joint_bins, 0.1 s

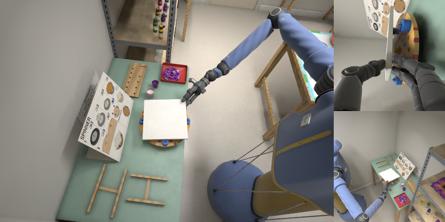R joints 81 64 -124 116 23 17 -115, 695 -143 119, 39 91 -12, -4 -12 -99, 8, tips 0 -18 175, 15 13 175, -15 13 175. Torso joints 692. Base. Camera 599 550 1114, 14 -50 -85, -93 -37 6

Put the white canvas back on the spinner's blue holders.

129 129 131 130 117 124 128 0 128 128 128 128 128 128 128 128 128 129 128 128 128
